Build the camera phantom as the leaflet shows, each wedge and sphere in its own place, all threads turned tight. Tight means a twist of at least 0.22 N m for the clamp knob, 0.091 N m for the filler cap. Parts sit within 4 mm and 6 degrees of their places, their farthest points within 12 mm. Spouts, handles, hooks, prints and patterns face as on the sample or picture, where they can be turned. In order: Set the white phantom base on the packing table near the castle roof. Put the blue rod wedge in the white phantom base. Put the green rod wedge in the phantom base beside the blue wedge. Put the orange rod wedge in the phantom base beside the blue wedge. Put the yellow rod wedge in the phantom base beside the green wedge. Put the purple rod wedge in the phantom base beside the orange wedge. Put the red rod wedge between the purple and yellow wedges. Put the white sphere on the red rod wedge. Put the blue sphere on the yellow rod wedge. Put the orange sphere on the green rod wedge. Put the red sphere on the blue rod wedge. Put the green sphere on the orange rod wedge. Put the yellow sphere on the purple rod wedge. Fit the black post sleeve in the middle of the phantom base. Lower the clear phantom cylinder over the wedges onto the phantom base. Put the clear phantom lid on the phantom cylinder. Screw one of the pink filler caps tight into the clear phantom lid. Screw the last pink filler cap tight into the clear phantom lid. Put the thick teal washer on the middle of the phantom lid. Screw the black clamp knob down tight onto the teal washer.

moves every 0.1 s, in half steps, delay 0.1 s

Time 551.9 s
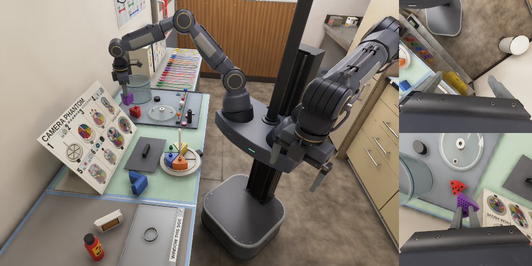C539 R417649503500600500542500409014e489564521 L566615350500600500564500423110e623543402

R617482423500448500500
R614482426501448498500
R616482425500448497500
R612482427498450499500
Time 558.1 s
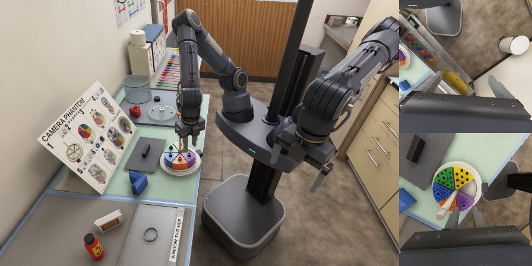C539 R497660426500600500585500553037e491561491 L566615350500600500564500423110e623543402

R519492577500530500500
R504498586500532500500
R483500588500534500500
R452500586500538500500
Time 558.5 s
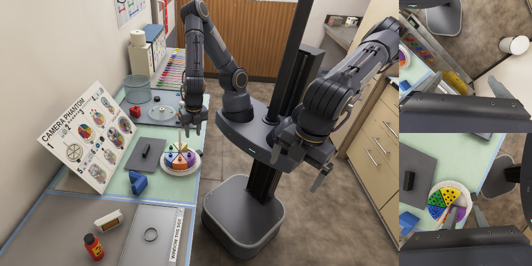C539 R499658442500600500595500533038e499553503 L566615350500600500564500423110e623543402

R424500586500540500500
R410502582501540498500
R402502586501544498500
R403500587502542501500
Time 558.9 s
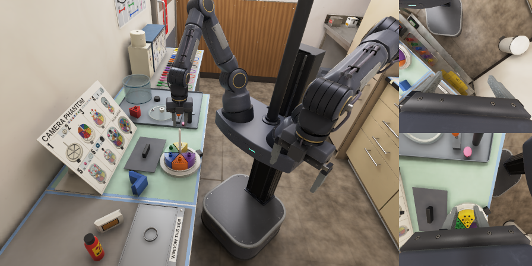C539 R482659461501600500600499502038e505550516 L566615350500600500564500423110e623543402

R398498591500544503500
R403500587502544501500
R399500589502544501500
R402500586500542500500e475520519
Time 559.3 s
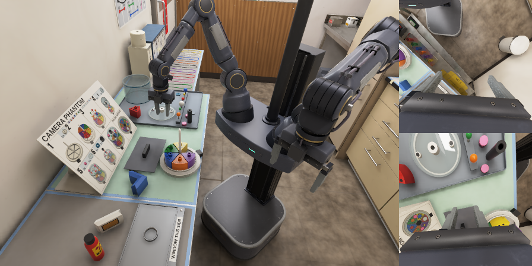C539 R461659480500600500595500469038e506551521 L566615350500600500564500423110e623543402

R400500587500544500500
R404502585500542503500
R404500585500542503500
R410500577500540500500
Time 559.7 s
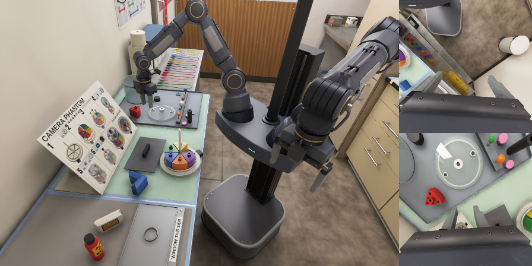C539 R439660500500600500580500440038e500556525 L566615350500600500564500423110e623543402

R422500569500534500500
R436502557502528501500
R454504540500522503500
R475516523502518501500
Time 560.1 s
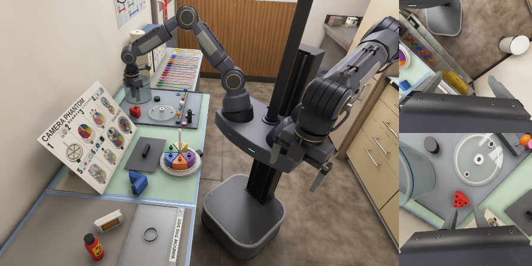C539 R423660514500600500563500422038e491563526 L566615350500600500564500423110e623543402

R491530508502514501500
R499530502
R502522501
R502512501
